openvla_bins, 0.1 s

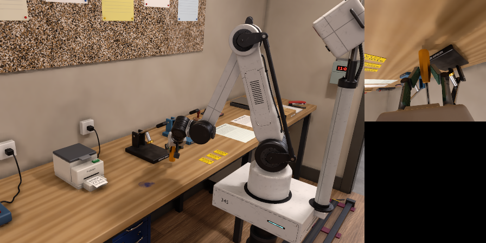R -47 142 1600, -17 48 86, -98 3 -21, 29. Base. Camera 751, 4 -94 -33

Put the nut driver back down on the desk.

128 132 129 128 129 127 0 128 128 128
